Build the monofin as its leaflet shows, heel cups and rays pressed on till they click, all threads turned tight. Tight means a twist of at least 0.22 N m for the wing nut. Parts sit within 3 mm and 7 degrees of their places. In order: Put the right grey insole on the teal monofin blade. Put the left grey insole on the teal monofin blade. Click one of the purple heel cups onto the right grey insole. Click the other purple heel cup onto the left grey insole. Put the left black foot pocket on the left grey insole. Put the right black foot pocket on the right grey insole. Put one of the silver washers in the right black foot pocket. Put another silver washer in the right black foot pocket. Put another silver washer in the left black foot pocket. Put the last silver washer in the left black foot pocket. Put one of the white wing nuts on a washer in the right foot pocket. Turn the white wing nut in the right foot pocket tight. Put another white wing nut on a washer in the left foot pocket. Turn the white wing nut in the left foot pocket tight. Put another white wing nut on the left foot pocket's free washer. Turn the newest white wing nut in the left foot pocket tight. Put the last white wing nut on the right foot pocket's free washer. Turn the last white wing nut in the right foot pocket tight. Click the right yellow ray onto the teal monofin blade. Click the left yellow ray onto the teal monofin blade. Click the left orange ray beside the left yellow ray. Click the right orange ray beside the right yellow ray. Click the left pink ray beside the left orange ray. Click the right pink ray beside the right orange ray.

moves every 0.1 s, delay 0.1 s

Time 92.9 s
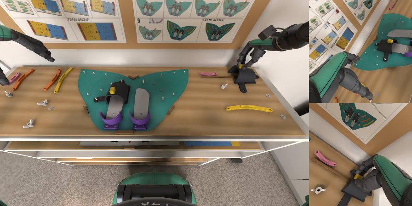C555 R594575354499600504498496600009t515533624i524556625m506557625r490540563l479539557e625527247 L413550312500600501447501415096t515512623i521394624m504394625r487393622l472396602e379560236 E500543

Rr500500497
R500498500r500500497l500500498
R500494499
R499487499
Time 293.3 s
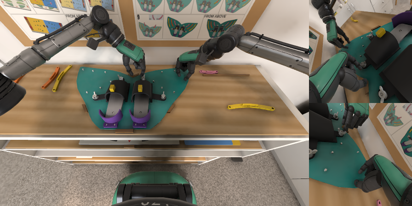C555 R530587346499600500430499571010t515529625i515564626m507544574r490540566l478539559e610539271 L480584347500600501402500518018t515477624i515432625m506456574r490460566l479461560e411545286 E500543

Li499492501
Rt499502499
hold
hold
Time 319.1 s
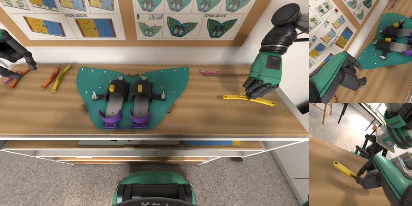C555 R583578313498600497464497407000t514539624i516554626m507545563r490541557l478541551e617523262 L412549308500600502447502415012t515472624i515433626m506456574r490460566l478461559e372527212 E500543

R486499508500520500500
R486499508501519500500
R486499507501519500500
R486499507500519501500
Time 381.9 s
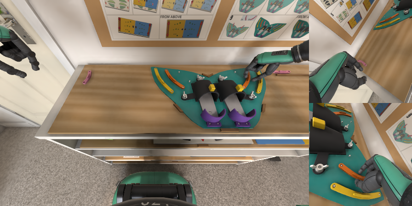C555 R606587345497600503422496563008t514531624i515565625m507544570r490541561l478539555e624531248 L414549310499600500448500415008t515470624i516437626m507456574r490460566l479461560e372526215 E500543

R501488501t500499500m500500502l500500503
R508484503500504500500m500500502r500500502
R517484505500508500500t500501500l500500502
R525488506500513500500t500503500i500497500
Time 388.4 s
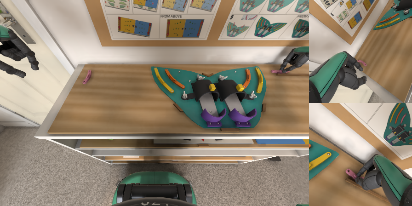C555 R653587360500600503504497600000t515537624i517553625m506544568r490540560l479540555e620531258 L414549310499600500448500415008t515470624i516437626m507456574r490460566l479461560e372526215 E500543

R501493500m500500497r500501497l500500498
R499484500
R494475500500501500500t502511496m500500497l500501498
R486471499500503500500
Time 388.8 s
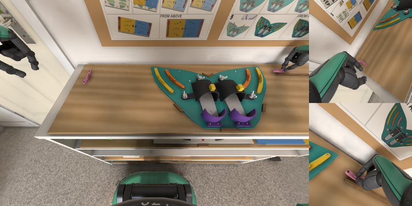C555 R652583360500600503504497600000t515538624i517553625m506544565r491541557l479540553e620530257 L414549310499600500448500415008t515470624i516437626m507456574r490460566l479461560e372526215 E500543

R471474497500506500500m500501498r499501499
R457481496500510500500
R448489496500512500500
R446495496500513500500r500502499l500501499
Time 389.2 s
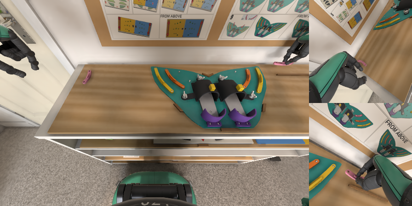C555 R639574359501600503514496599000t515538624i517553625m506545563r490542557l479541551e624527249 L414549310499600500448500415008t515470624i516437626m507456574r490460566l479461560e372526215 E500543

R446498496500513501500
R446499496500513501500e500495501
R446499496500513501500
R446499496499513500500
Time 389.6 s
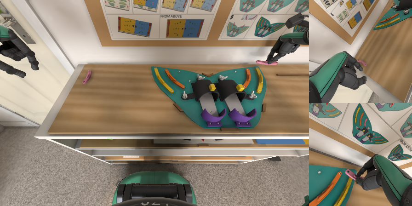C555 R617573357501600504532496595000t515537624i517553625m506545563r490543556l478542550e624526247 L414549310499600500448500415008t515470624i516437626m507456574r490460566l479461560e372526215 E500543

R446500495499513500500
R445499496500513500500
R446499496500513501500t503512496e488492525
R446499496499513501500e484489529
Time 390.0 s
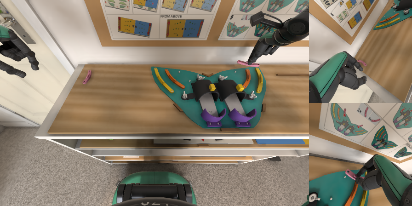C555 R595573354502600504549496587000t515538624i517553625m506545563r490543556l478542550e621524255 L414549310499600500448500415008t515470624i516437626m507456574r490460566l479461560e372526215 E500543

R446499496499513500500e481489531
R445498496500513500500
R446500495500513500500
R446500496499513500500
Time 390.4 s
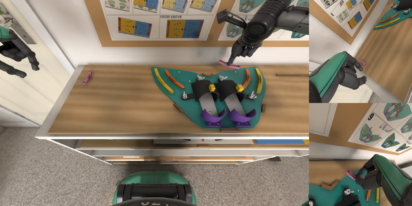C555 R573573353502600503564497577000t515537624i517553625m506545563r490543556l478542550e612521269 L414549310499600500448500415008t515470624i516437626m507456574r490460566l479461560e372526215 E500543

R446499496499512500500e465491535
R446499496500512500500
R447500495500513500500
R447503495499513500500
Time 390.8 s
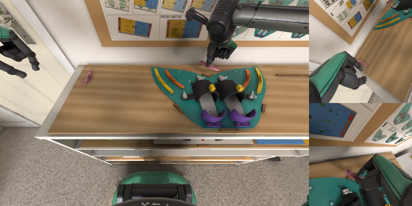C555 R551573350502600502577497564000t515537624i517553625m506545563r490543556l478542550e597518282 L414549310499600500448500415008t515470624i516437626m507456574r490460566l479461560e372526215 E500543

R452510496499511500500e457503526
R460517497500509500500e463506520
R474522498500506500500e476508512
R487521499
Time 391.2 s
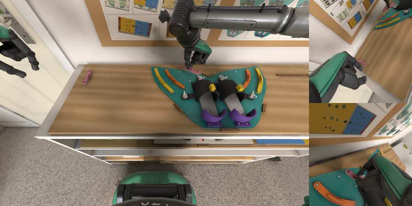C555 R533577348503600501586497552000t515537624i517553625m506545563r490543556l478542550e582520290 L414549310499600500448500415008t515470624i516437626m507456574r490460566l479461560e372526215 E500543

R496513499
hold
hold
hold
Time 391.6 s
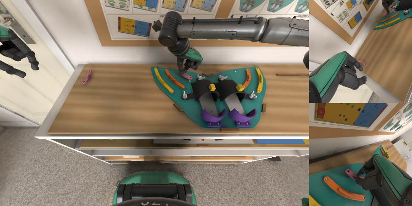C555 R531582348502600501586497551000t515537624i517553625m506545563r490543556l478542550e581522291 L414549310499600500448500415008t515470624i516437626m507456574r490460566l479461560e372526215 E500543

R501501500501502500500
R502502501501507499500
R502504501500508498500
R501505500
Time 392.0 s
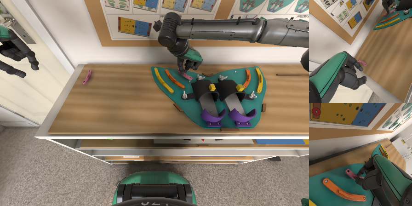C555 R532583349504600502589496545000t515537624i517553625m506545563r490543556l478542550e579523292 L414549310499600500448500415008t515470624i516437626m507456574r490460566l479461560e372526215 E500543

R500506500
R500505500
R500505500
R500506500
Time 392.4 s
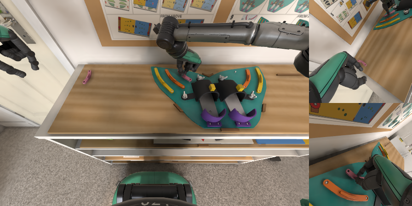C555 R532585349504600501590496544000t515537624i517553625m506545563r490543556l478542550e578524292 L414549310499600500448500415008t515470624i516437626m507456574r490460566l479461560e372526215 E500543

R500506500
R500504500t503511496i501490496
hold
hold
R500500500500500500500
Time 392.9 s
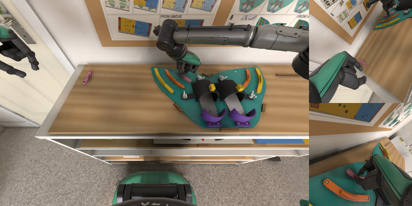C555 R532586349504600502590495544000t515537624i516553625m506545563r490543556l478542550e578525292 L414549310499600500448500415008t515470624i516437626m507456574r490460566l479461560e372526215 E500543

hold
hold
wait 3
R500504500
R500508500
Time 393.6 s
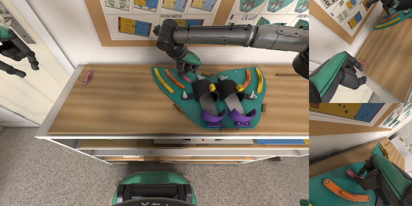C555 R532586349504600502590495544000t515537624i516553625m506545563r490543556l478542550e578525292 L414549310499600500448500415008t515470624i516437626m507456574r490460566l479461560e372526215 E500543

R500510500
R500512500
R500514500
R500514500t501511497i502489496
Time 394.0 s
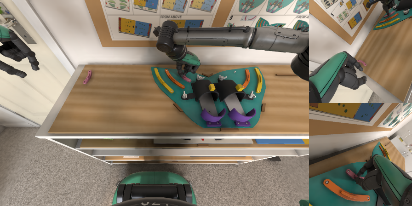C555 R532587349505600503590495544000t515537624i516553625m506545563r490543556l478542550e578526293 L414549310499600501448500415008t515470624i516437626m507456574r490460566l479461560e372526216 E500543

hold
R500512500
R500507500
R500502500
R500501500
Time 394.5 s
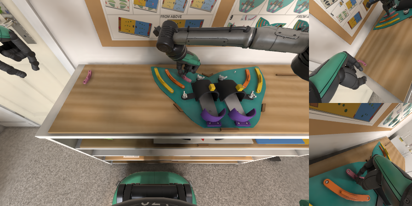C555 R532586349504600502590495544000t515537624i516553625m506545563r490543556l478542550e579525293 L414549310499600500448500415008t515470624i516437626m507456574r490460566l479461560e372526215 E500543

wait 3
Rt501508498i501492497
Rt500503499i500497499
Rt500499500i500501500
Rt500499500i500501500
Rt500498500i500502500
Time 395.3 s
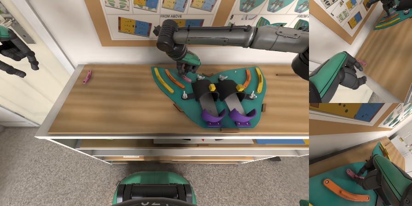C555 R532586349504600502590495544000t515536624i516555626m506545563r490543556l478542550e579525292 L414549310499600500448500415008t515470624i516437626m507456574r490460566l479461560e372526215 E500543

Rt500497500i500502500
Rt500494500i499508500m500500502r500499501l500499501
Rt501492500i499510500r500499502l501497503
Rt501492500i499510499m500499507r500498506l500499504
Rt500498500i499504500m500499504r500499504l501498504
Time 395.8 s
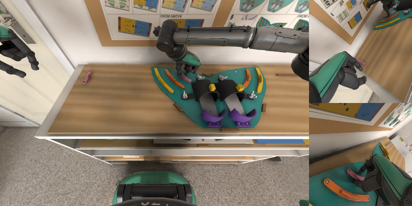C555 R532587349504600502590495544010t515529624i516564625m506544565r490542558l478540553e579525292 L414549310499600500448500415008t515470624i516437626m507456574r490460566l479461560e372526215 E500543

R500498500t500502500i499500500m500499507r500499507l500499505
R500494500m500500505r500499505
R500487500i500498500m500500505l500500504
R500477500r500500502l501500502e499480498
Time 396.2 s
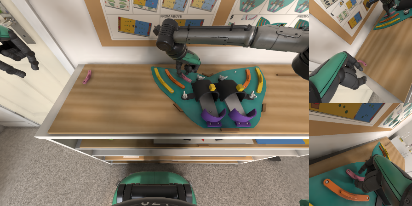C555 R532585349504600502590495544009t515530624i515564625m507543573r490540565l478539558e579524292 L414549310499600500448500415008t515470624i516437626m507456574r490460566l479461560e372526215 E500543

R499468499e497467496
R496460499500498501500e498464494
R493458498500495501500e498467493
R491462499500490501500e500470492
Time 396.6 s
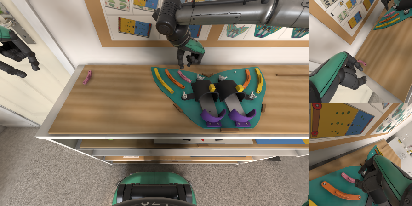C555 R530570348503600502588496547008t515530624i515564625m507543574r490541566l479539559e578511290 L414549310499600500448500415008t515470624i516437626m507456574r490460566l479461560e372526215 E500543

R489469499500485501500e502475491
R486476498499483501500
R482480497499482501500
R478486497499482501500
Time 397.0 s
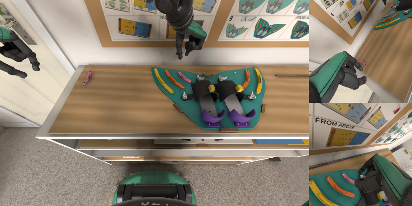C555 R525560348502600502576497565008t515530624i515564625m507543574r490541566l479539559e579504288 L414550310499600500448500415008t515470624i516437626m507456574r490460566l479461560e372526215 E500543

R475491498500483501500
R473496498500483501500
R472500497500483501500
R473503496499483501500
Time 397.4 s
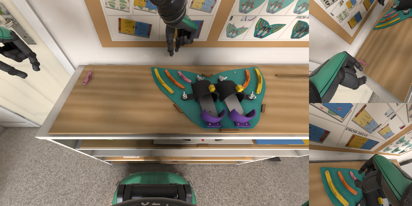C555 R514558347501600502558498582008t515530624i515564625m507543574r490541566l479539559e577504288 L414550310499600500448500415008t515470624i516437626m507456574r490460566l479461560e372526215 E500543

R476504497499485501500
R482507498500489501500
R487510499500494501500
R493508499500497501500
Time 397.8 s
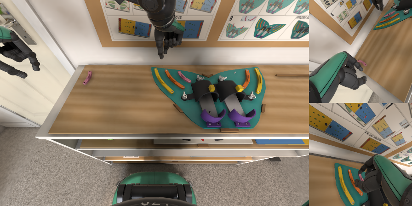C555 R506561345500600501544499590008t515530624i515564625m507543574r490541566l479539559e575506289 L414550310499600500448500415008t515470624i516437626m507456574r490460566l479461560e372526215 E500543

R497503500
hold
hold
B500503500
B500513500
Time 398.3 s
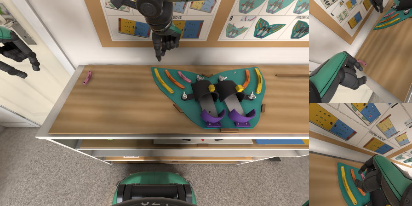C555 R505561345499600501543500590008t515530624i515564625m507543574r490541566l479539559e574506290 L414550310499600500448500415008t515470624i516437626m507456574r490460566l479461560e372526215 E500543

B500527501
B501539501
B501547501
B501550501
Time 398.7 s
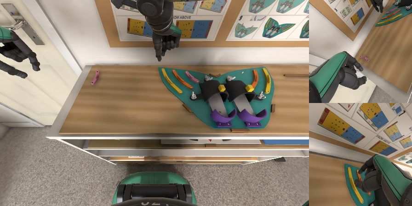C555 R505561345499600501543500590008t515530624i515564625m507543574r490541566l479539559e575506290 L414550310499600500448500415008t515470624i516437626m507456574r490460566l479461560e372526215 E500543

B501547501
B501539501
B500528500
B500514500
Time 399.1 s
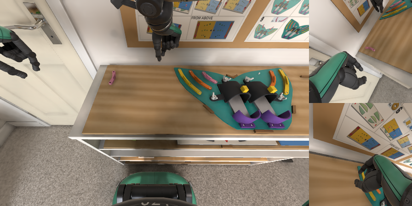C555 R505561345499600501543499590008t515530624i515564625m507543574r490541566l479539559e575506289 L414550310500600500448500415008t515470624i516437626m507456574r490460566l479461560e373526215 E500543

hold
hold
hold
hold
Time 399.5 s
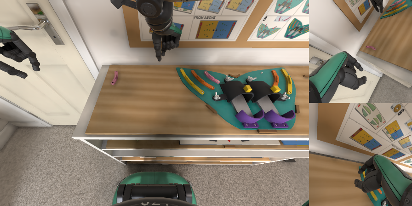C555 R505561345499600501543500590008t515530624i515564625m507543574r490541566l479539559e574506289 L414550310499600500448500415008t515470624i516437626m507456574r490460566l479461560e371526215 E500543

hold
hold
hold
hold
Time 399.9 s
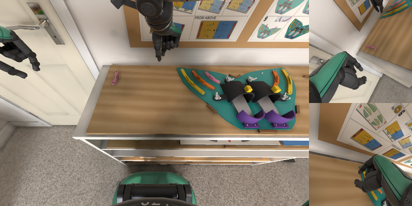C555 R505561345499600501543499590008t515530624i515564625m507543574r490541566l479539559e574506290 L414550310499600500448500415008t515470624i516437626m507456574r490460566l479461560e372526215 E500543

hold
hold
R496500500500496500500t500504500i501495500
R492501500500491500500
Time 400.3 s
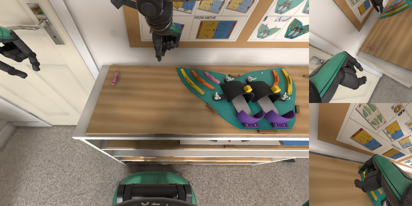C555 R505561345499600501541499591007t515531624i515563625m507543574r490541566l479539559e575506290 L414550310499600500448500415008t515470624i516437626m507456574r490460566l479461560e372526215 E500543

R487502500500485500500
R484503501500482500500t500503499i500496499
R482503501501480500500t500501500i499500500
R482504501501480500500t500501499i500498499
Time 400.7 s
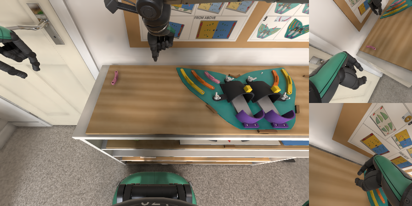C555 R498563346499600501519499598000t515535624i516558625m507543574r490541566l479539559e575508290 L414550310499600500448500415008t515470624i516437626m507456574r490460566l479461560e372526215 E500543

R482503501500480500500t500505499i501494499m500500498r500500498l500501499e501504501
R482503501500480501500t501509497i502490496m500500497r500500497l500500497e500503501
R482503501500480501500m500500497l501500497
R483504501501480501500t499496502i499506502m500500502r500500502l500500501
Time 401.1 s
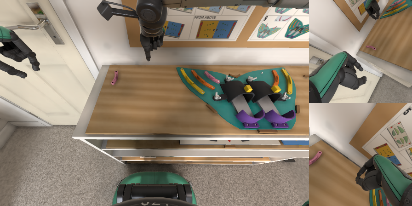C555 R491564346499600501490499600000t516540622i517552623m507544571r490541563l479539557e575510291 L414550310499600500448500415008t515470624i516437626m507456574r490460566l479461560e372526215 E500543

R483504501501480501500m500500502r500500502l500500502
R483503501501480501500
R482503500500480500500m500500501r500500501l500500501
R482503500500480500500
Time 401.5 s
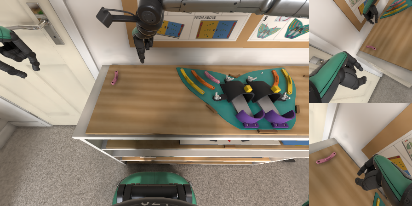C555 R484565346498600501463498593001t515535625i516558626m507544573r490540565l479539559e574513292 L414550310499600500448500415008t515470624i516437626m507456574r490460566l479461560e372526215 E500543

R482503501500480500500e494506503
R482503502501481501500e494507503
R482503501501481501500e493507503
R483503501500480501500
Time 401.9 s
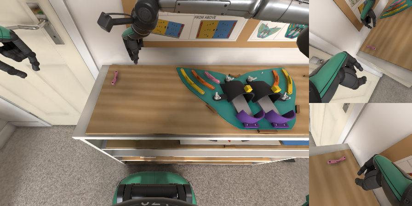C555 R476567347498600501439498579001t515535625i516558626m507543574r490540566l479539559e571516293 L414550310499600500448500415008t515470624i516437626m507456574r490460566l479461560e372526215 E500543

R483503501500480500500
R482504501500480500500
R482504501501480501500
R482504500501480501500
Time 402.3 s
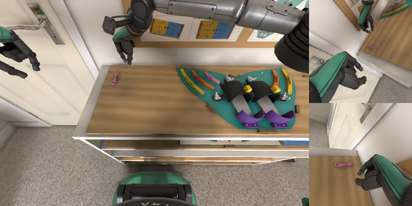C555 R469568347498600501419498558001t515535625i516558626m507543574r490540566l479539559e566522295 L414550310499600500448500415008t515470624i516437626m507456574r490460566l479461560e372526215 E500543

R483505500500480501500
R484506501500480500500
R484508501500480500500
R484508500501480501500
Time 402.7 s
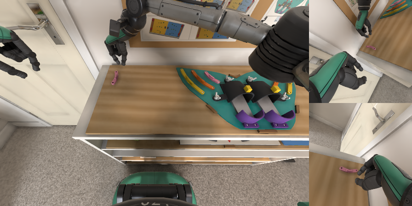C555 R462571347497600500406497533001t515535625i516558626m507543574r490540566l479539559e558528296 L414550310499600500448500415008t515470624i516437626m507456574r490460566l479461560e372526215 E500543

R485510500501480501500
R486512501501480500500
R487515501500482500500
R488518500500486500500
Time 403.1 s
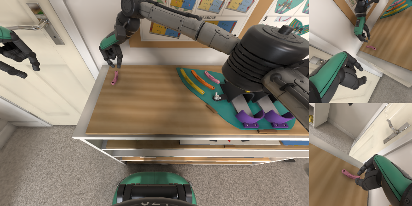C555 R456576348497600500400497507001t515535625i516558626m507543574r490540566l479539559e546534295 L414550310499600500448500415008t515470624i516437626m507456574r490460566l479461560e372526215 E500543

R491521500500492500500
R494521500
R498515500
hold
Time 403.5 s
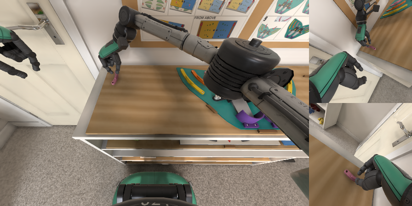C555 R453583348497600499400497499001t515535625i516558626m507543574r490540566l479539559e540538294 L414550310499600500448500415008t515470624i516437626m507456574r490460566l479461560e372526215 E500543

hold
hold
R500501500
R500503501
R500505501
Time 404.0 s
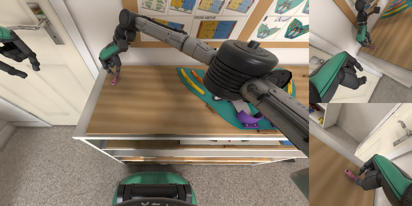C555 R453584348497600500400497500001t515535625i516558626m507543574r490540566l479539559e540538294 L414550310499600500448500415008t515470624i516437626m507456574r490460566l479461560e372526215 E500543

R500505501e501499499
R500505500501500501500
R500505500
R500506499
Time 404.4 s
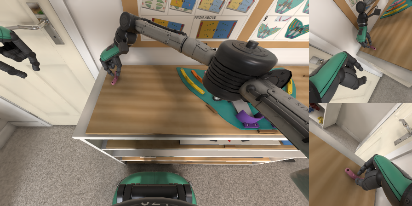C555 R453586348496600500400496500001t515535625i516558626m507543574r490540566l479539559e540538294 L414550310499600500448500415008t515470624i516437626m507456574r490460566l479461560e372526215 E500543

R500506499
R500506500
R500506500
R500499500
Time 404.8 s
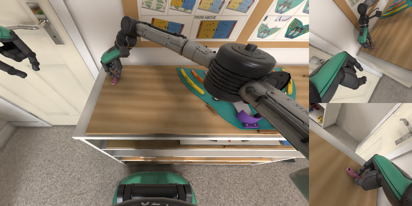C555 R453588348496600500400496500001t515535625i516559626m507543574r490540566l479539559e540539294 L414550310499600500448500415008t515470624i516437626m507456574r490460566l479461560e372526215 E500543

Rt501500500
hold
hold
hold
